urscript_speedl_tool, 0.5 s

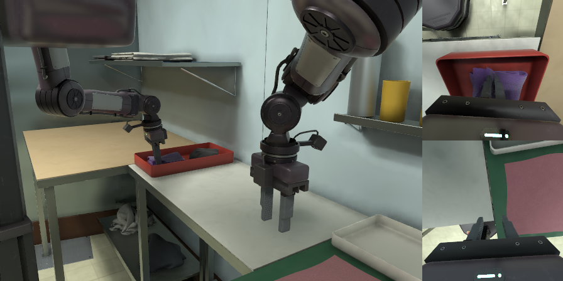R 123 295 579, -1 100 0, 48 0 -88, 42. L -193 358 1160, 12 99 6, -41 -1 91, 5. Base. Camera 388, 0 24 97, 100 0 0

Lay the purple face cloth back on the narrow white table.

speedl(in_tool([0.000, 0.000, 0.000, 0.00, 0.00, 0.00]), a=5) # right
rq_move(159) # right
speedl(in_tool([-0.013, -0.046, -0.119, -0.32, -0.12, 0.20]), a=5) # left
rq_move(255) # left
set_base([0.000, 0.000, 0.000])
